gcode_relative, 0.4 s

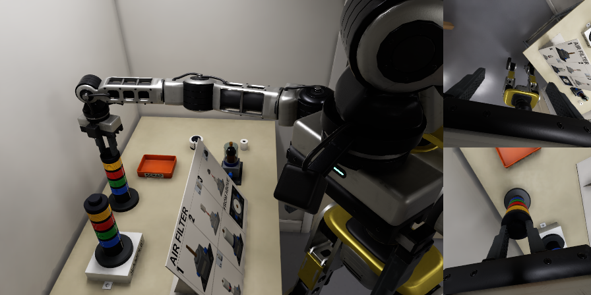R 486 -604 1025, 0 0 -100, -66 75 0, 31. L 381 132 1372, 0 0 -100, 0 -100 0, 110. Base. Camera 575 255 1655, -38 -68 -62, -86 51 -3

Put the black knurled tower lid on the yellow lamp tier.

T1 G91 G1 X-0.2 Y0.1 Z3.7 A-0.1 B-0.4 C-48.5 S0.2
